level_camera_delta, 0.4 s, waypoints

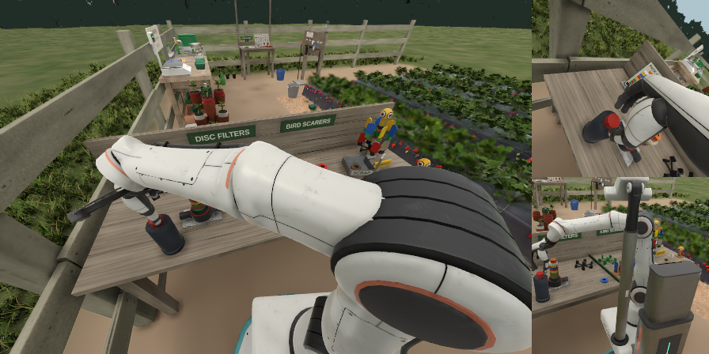R -361 461 331, 0 100 1, -77 -1 64, 50, tips 21 31 177, 33 102 178, 9 102 178, -14 57 94, -30 55 84. Base. Camera 671, 0 68 74, 100 0 0

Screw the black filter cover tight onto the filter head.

R500502501499499501501t500500500i500500501m500499500r500500500l500500499 B500500500
